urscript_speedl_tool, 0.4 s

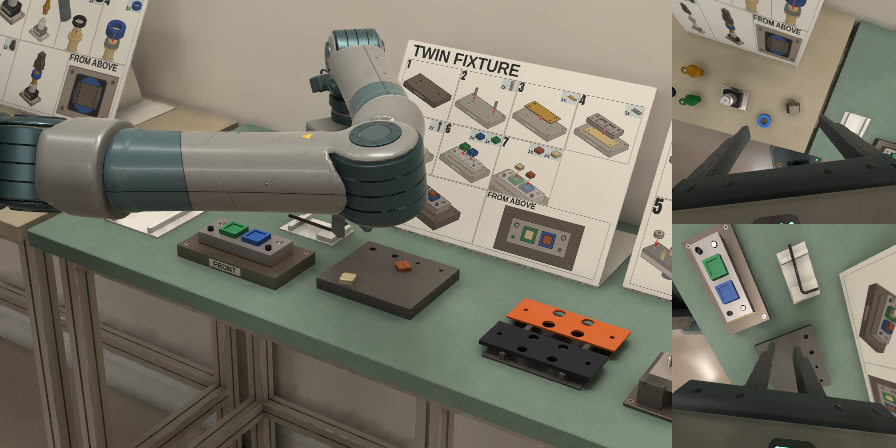R 19 738 1473, -1 100 -1, 90 2 43, 33. L -536 534 1892, 0 100 0, 98 0 -17, 128. Camera 817, 0 45 89, 100 1 0

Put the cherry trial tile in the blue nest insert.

speedl(in_tool([-0.082, 0.102, 0.045, 0.01, 0.02, 0.20]), a=5) # right
rq_move(189) # right
speedl(in_tool([0.000, 0.000, 0.000, 0.00, 0.00, 0.00]), a=5) # left
rq_move(0) # left
